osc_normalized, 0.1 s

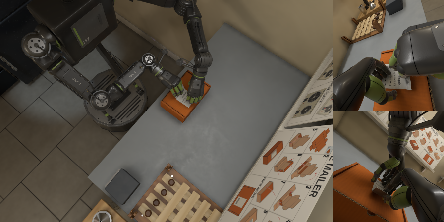R 506 132 903, 53 3 -85, 84 7 53, 3, tips 14 36 124, 21 52 126, 4 56 126, -13 52 122, -28 54 109. L 555 156 894, -10 8 -99, -52 85 12, 42, tips 15 -19 124, 20 -76 126, 4 -76 126, -13 -76 122, -27 -78 109. Base. Camera 744 -291 1982, -19 26 -95, 75 66 3

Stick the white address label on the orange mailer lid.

[0.006, 0.000, 0.001, 0.000, 0.000, 0.000, 0.50, 0.000, -0.012, -0.003, 0.000, 0.000, 0.000, 0.000, 0.000, 0.000, 0.000, 0.000, 0.000, 0.000, 0.000, 0.000, 0.000, 0.000, 0.000, 0.000, 0.000, 0.000, -0.20, 0.000, 0.000, 0.000, 0.000, 0.000, 0.000, 0.000, 0.000, 0.000, 0.000, 0.000, 0.000, 0.000, 0.000, 0.000, 0.000, 0.000, 0.000]
